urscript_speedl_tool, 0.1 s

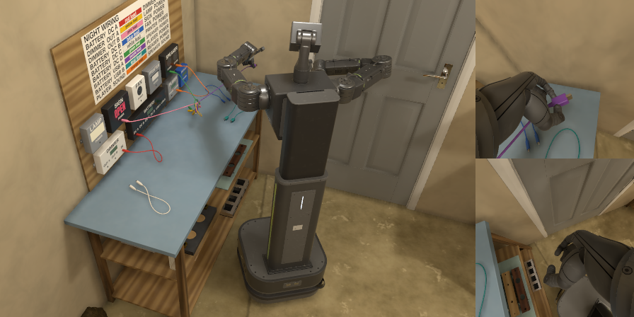R 385 1176 2006, -68 71 20, 72 58 37, 12, tips 14 22 91, 14 57 92, 5 36 62, -8 34 55, -18 33 50. L 114 1156 2224, 34 93 15, 44 -2 -90, 5, tips 15 -26 91, 16 -51 92, 5 -37 53, -8 -36 47, -18 -35 43. Base. Camera 2120, 2 64 77, 100 -3 0

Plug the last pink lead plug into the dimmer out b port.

speedl(in_tool([0.000, 0.000, 0.000, 0.00, 0.00, 0.00]), a=5) # right
rq_move(216) # right
set_thumb([0.000, 0.000, 0.000]) # right
set_index([0.000, 0.000, 0.000]) # right
set_middle([0.000, 0.000, 0.000]) # right
set_ring([0.000, 0.000, 0.000]) # right
set_little([0.000, 0.000, 0.000]) # right
speedl(in_tool([0.023, -0.004, 0.009, 0.00, 0.00, 0.00]), a=5) # left
rq_move(255) # left
set_thumb([0.000, 0.000, 0.000]) # left
set_index([0.000, 0.000, 0.000]) # left
set_middle([0.000, 0.000, 0.000]) # left
set_ring([0.000, 0.000, 0.000]) # left
set_little([0.000, 0.000, 0.000]) # left
set_base([0.000, 0.000, 0.00])
